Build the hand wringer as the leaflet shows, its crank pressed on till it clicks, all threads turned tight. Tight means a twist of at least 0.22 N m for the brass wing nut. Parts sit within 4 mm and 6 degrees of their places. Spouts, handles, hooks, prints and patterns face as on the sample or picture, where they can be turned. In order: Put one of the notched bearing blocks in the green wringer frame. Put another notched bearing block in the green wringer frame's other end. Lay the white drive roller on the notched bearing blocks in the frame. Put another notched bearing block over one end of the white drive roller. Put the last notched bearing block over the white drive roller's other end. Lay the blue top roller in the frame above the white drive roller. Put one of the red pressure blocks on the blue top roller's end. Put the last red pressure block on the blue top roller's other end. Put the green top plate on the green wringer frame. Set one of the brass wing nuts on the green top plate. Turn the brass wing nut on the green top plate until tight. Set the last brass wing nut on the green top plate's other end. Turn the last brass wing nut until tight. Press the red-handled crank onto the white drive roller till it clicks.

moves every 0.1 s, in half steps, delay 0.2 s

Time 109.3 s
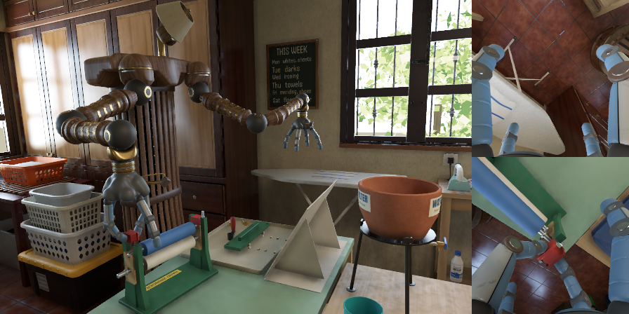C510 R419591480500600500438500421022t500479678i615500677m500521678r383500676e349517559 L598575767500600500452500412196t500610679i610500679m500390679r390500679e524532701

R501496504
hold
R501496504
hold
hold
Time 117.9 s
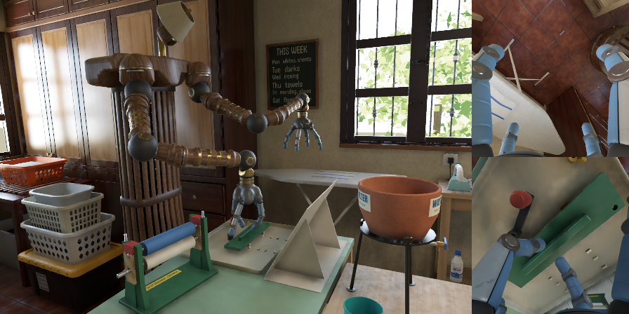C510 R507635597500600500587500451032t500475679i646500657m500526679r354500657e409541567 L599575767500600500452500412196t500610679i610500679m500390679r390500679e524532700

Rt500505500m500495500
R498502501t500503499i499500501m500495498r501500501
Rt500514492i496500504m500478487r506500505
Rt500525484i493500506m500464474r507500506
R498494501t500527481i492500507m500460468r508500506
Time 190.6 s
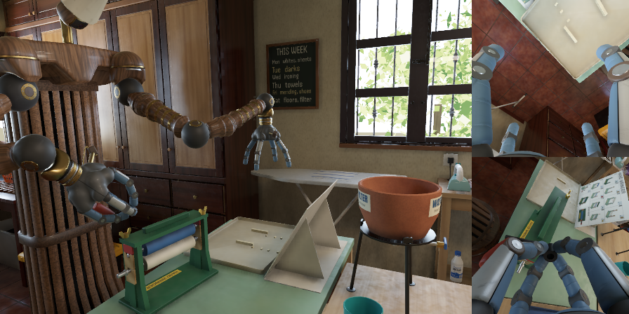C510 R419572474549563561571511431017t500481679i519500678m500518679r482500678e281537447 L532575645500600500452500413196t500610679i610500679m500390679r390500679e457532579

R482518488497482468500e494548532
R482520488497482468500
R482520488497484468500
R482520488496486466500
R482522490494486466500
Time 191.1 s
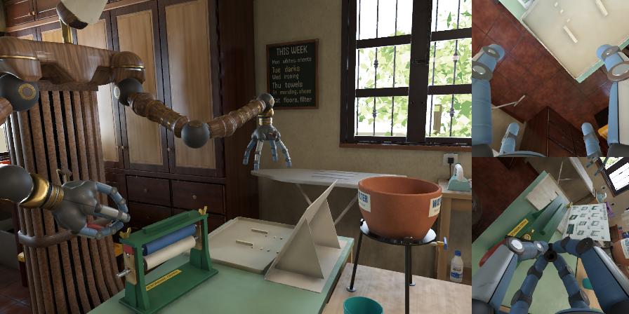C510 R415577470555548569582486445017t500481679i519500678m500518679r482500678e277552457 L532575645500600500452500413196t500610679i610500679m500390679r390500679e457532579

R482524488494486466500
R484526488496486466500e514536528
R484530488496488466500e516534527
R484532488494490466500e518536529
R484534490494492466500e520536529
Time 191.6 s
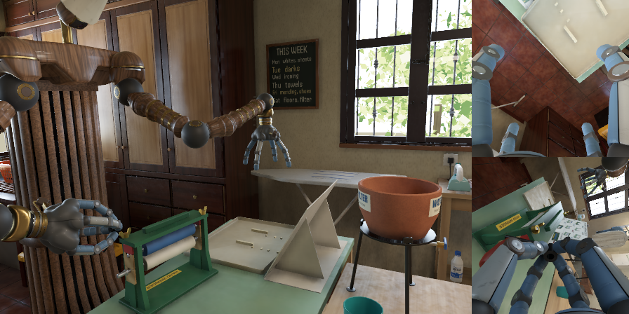C510 R411583466559534574580459455017t500481679i519500678m500518679r482500678e278562466 L532575645500600500452500413196t500610679i610500679m500390679r390500679e457532579

R483536492494492466500e525534526
R485542492494492466500e529532525
R487550493494494464500e532528522
R489560495492496463500
R491570496491496467500
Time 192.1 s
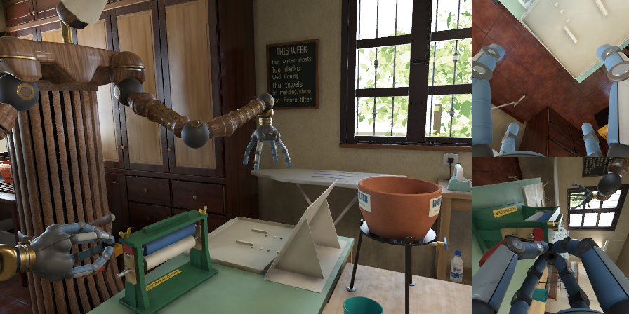C510 R406594462561515578562430464017t500481679i519500678m500518679r482500678e285574476 L532575645500600500452500413196t500610679i610500679m500390679r390500679e457532579

R494576501494498474500
R499576506496500481500e541512502
R502564509496500489500
R502546507m501485492r514502492
R501524506
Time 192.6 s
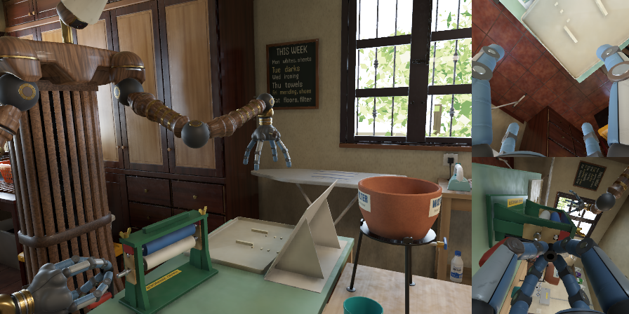C510 R405612461562502578543415468017t500481679i519500678m500518679r482500678e293579480 L532575645500600500452500413196t500610679i610500679m500390679r390500679e457532579

hold
hold
hold
hold
hold
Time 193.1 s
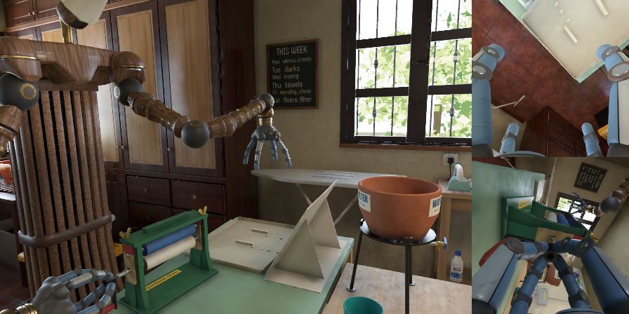C510 R405618462562502578542414469017t500481678i519500678m500518679r482500678e296580480 L532575645500600500452500413196t500610679i610500679m500390679r390500679e457532579

hold
R501496504
hold
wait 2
R503496505t500513493i484500491m501482490r517502490
R506496508498504501500t500513492i483500490m501481489r518502489
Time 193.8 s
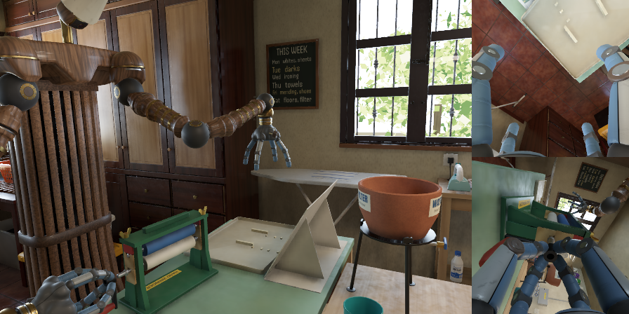C510 R405618462562503578542414470017t500481678i519500678m500518679r482500678e296580480 L532575645500600500452500413196t500610679i610500679m500390679r390500679e457532579

R506496510497504503500
R504498511497504503500
R505498512
R507498512
R507498512
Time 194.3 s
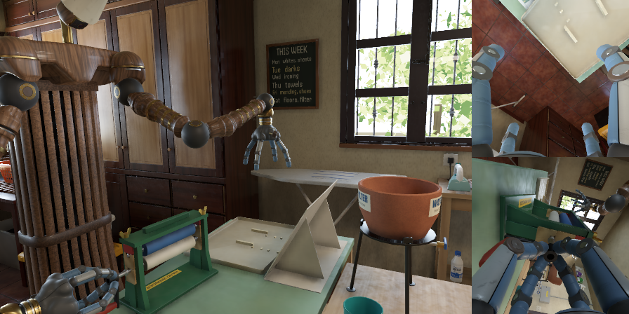C510 R407618464564505576543415470017t500482678i519500678m500518679r483500678e294581482 L532575645500600500452500413196t500610679i610500679m500390679r390500679e457532579

R507498514
R507498514
R505498512
R502498509
Re500496492
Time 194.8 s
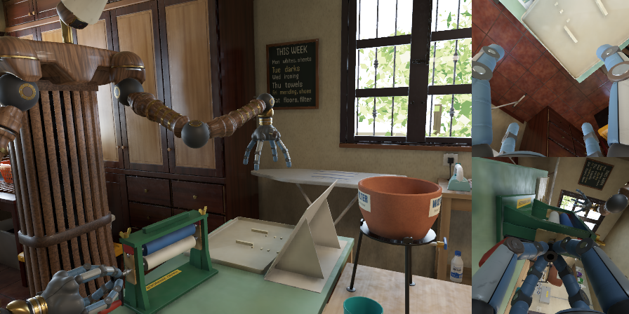C510 R409618466564505576543415470017t500482678i519500678m500518679r483500678e295582484 L532575645500600500452500413196t500610679i610500679m500390679r390500679e457532579

hold
hold
hold
hold
R506496510
R512496517
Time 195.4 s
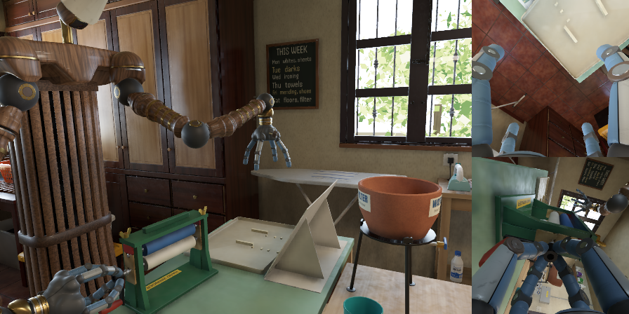C510 R409618467564505576543415470017t500482678i519500678m500518679r483500678e294582484 L532575645500600500452500413196t500610679i610500679m500390679r390500679e457532579

R513498522
R511498521
R512498519
R512498519500500502500
R515498524
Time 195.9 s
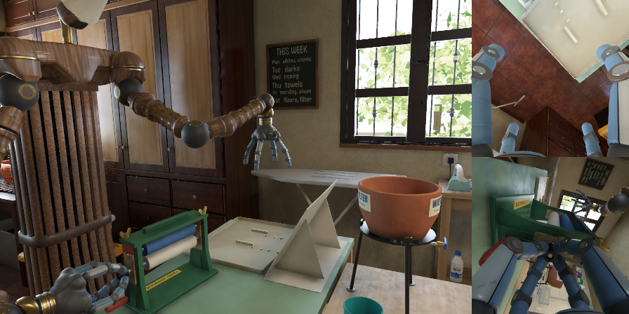C510 R412618470564505576543415470017t500482678i519500678m500518679r482500678e295583486 L532575645500600500452500413196t500610679i610500679m500390679r390500679e457532579

R516496527
R519496531t500512494i483500491m500480489r518500490
R522498536
hold
hold
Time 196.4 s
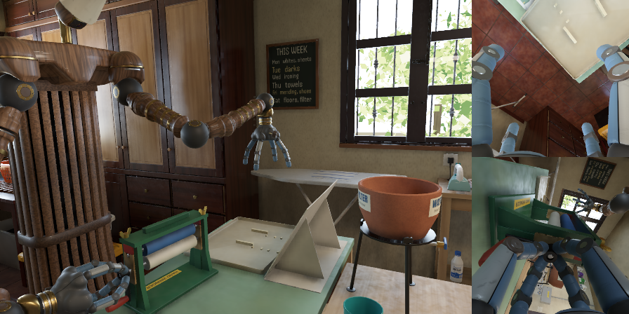C510 R412618470565506576543415470016t500482677i519500677m500518679r482500678e294584487 L531575644500600500451500413196t500610679i610500679m500390679r390500679e457532579

R516496527e509500498
R508496518e508498494
R504498511e508498494
R497498503502500499500
R493498496
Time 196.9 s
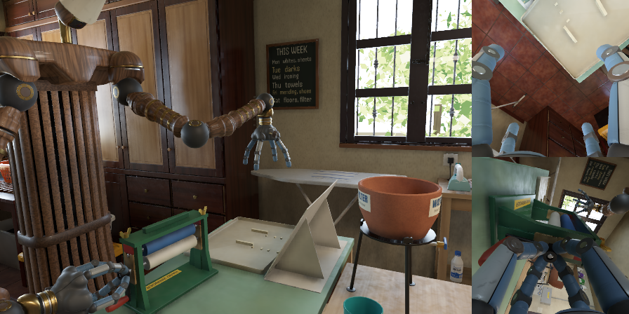C510 R412618470564507576544415471017t500482678i519500677m500518679r482499678e294583486 L532575645500600500452500413196t500610679i610500679m500390679r390500679e457532579

R490498491
R490498489
hold
hold
hold
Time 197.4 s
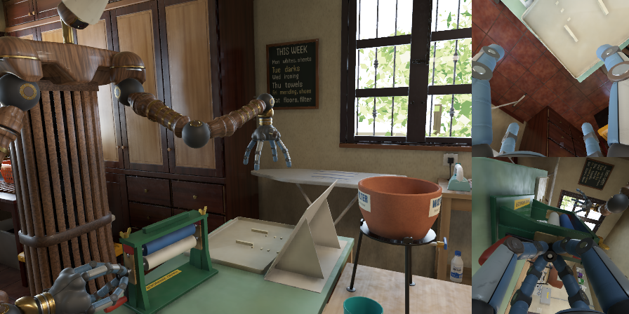C510 R411618469564505577543415470017t500481678i519500678m499517679r482499678e295583485 L532575646500600500452500412196t500610679i610500679m500390679r390500679e457532579

R501498506
R504498511t500510495i487500493m501485492r514501492
R504498511t500503499i495500498m500495498r505500498
R502498507t500499500i501500500m500501500r499500500
Rt500499500i501500500m500501500r499500500
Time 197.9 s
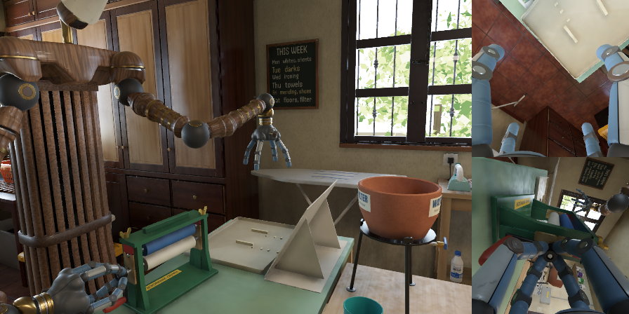C510 R411618469564505576543415470017t500481678i519500678m499518679r482499679e294583486 L532575645500600500451500413196t500610679i610500679m500390679r390500679e457532579

Rt500498499i502500499m500502499r498500499
Rt500498500i502500500m500502500r498500500
Rt500494500i506500500m500507500r493500500
Rt500492500i508500500m500508500r493501500
Rt500491501i505500501
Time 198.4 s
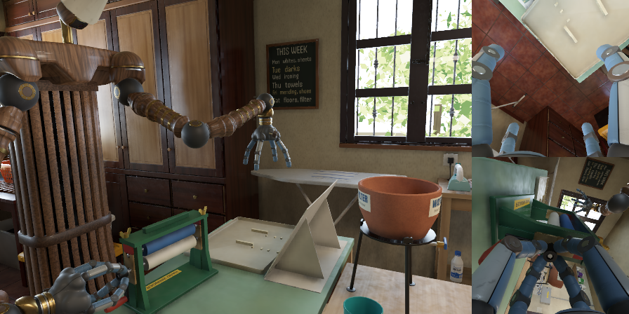C510 R412618470564505576543415470022t500479678i522500678m499521679r479499679e295583486 L532575645500600500452500413196t500610679i610500679m500390679r390500679e457532579

Rt500493501
R496498499t500495501m501501500
R483496486
R469492468t500502500e493484476
R453476448t500504500e486474466
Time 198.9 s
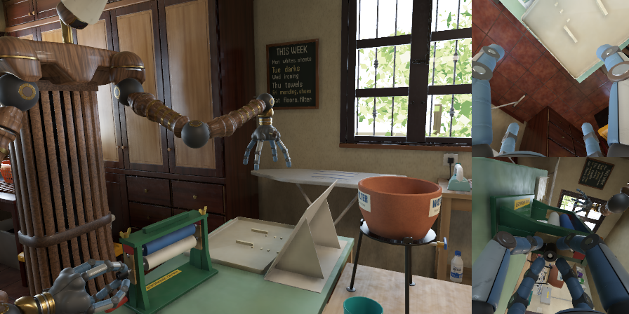C510 R410618468564505576543415470041t500468679i528500679m500528679r473500679e294583485 L532575645500600500452500413196t500610679i610500679m500390679r390500679e457532579

R445458437t500504500e480470462
R448436442e475472467
R459424457e475474474
R472432471e480478479
R481454483
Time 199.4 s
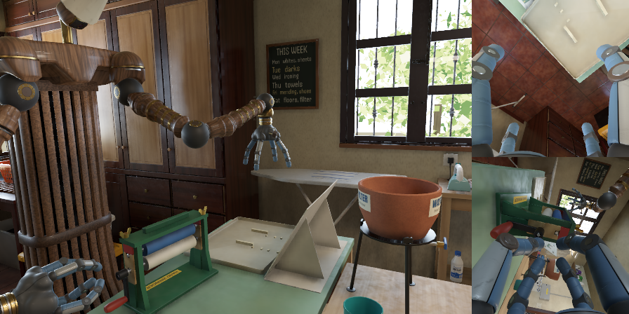C510 R399608454565506576543415470036t500472679i528500679m500528679r473500679e289577479 L532575645500600500452500413196t500610679i610500679m500390679r390500679e457532579

R491476494
hold
hold
hold
hold
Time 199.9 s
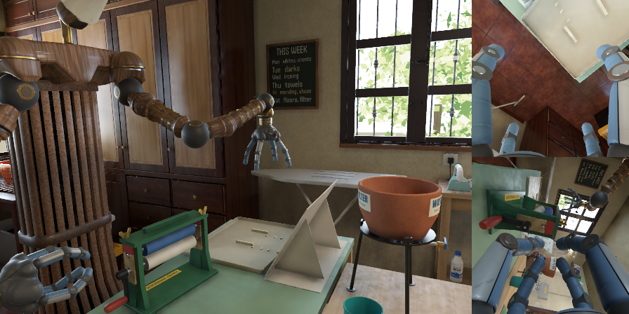C510 R396599451564506576543415470036t500472679i528500679m500528679r473500679e285574476 L532575645500600500452500413196t500610679i610500679m500390679r390500679e457532579

hold
hold
hold
hold
hold
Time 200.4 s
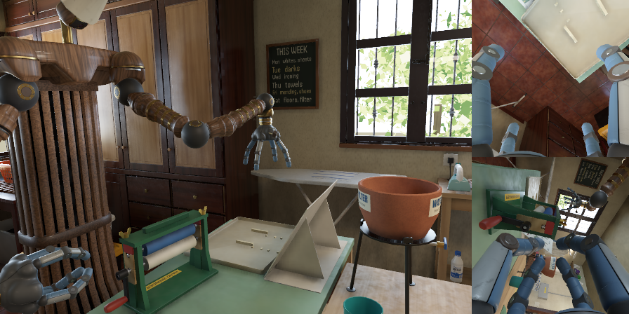C510 R396599451564505576543415469036t500472679i528500679m500528679r473500679e285574476 L532575645500600500452500413196t500610679i610500679m500390679r390500679e457532579

hold
hold
hold
hold
hold
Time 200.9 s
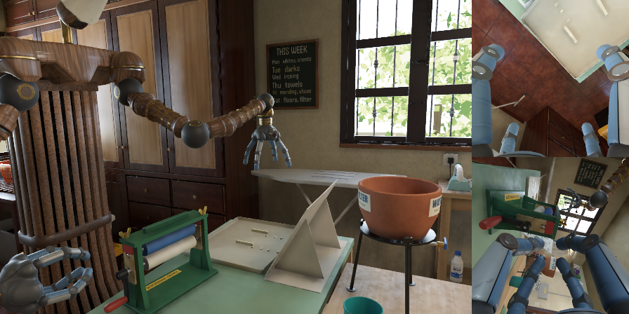C510 R396599451564505576543415469036t500472679i528500679m500528679r473500679e285574476 L532575645500600500452500413196t500610679i610500679m500390679r390500679e457532579

done
